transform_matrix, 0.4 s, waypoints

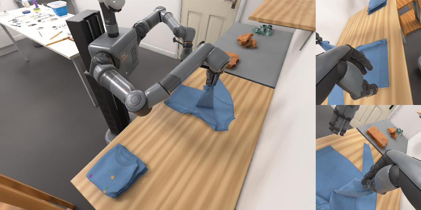R 601 -53 216, 0 0 -100, 11 99 0, 0, tips 14 42 124, 23 45 123, 6 54 126, -13 48 121. L 425 161 132, -1 0 -100, -20 98 0, 34, tips 17 -22 123, 26 -72 124, 6 -72 124, -15 -72 121. Camera 561 -737 733, -23 64 -73, 95 31 -3
right matrix: -0.994 0.108 -0.002 0.601 0.108 0.994 -0.002 -0.053 0.001 -0.002 -1.000 0.216; gripper: 0.000; thumb: 0.014 0.042 0.124; index: 0.023 0.045 0.123; middle: 0.006 0.054 0.126; ring: -0.013 0.048 0.121
left matrix: -0.979 -0.203 -0.005 0.425 -0.203 0.979 0.001 0.161 0.005 0.002 -1.000 0.132; gripper: 0.034; thumb: 0.017 -0.022 0.123; index: 0.026 -0.072 0.124; middle: 0.006 -0.072 0.124; ring: -0.015 -0.072 0.121

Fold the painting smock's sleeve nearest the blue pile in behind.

right matrix: -0.973 0.229 -0.009 0.595 0.229 0.973 0.000 -0.109 0.009 -0.002 -1.000 0.264; thumb: 0.023 0.080 0.103; index: 0.022 0.026 0.113; middle: 0.006 0.039 0.119; ring: -0.012 0.048 0.120
left matrix: -0.979 -0.203 -0.005 0.425 -0.203 0.979 0.001 0.160 0.004 0.002 -1.000 0.133; index: 0.025 -0.072 0.124; ring: -0.015 -0.071 0.121
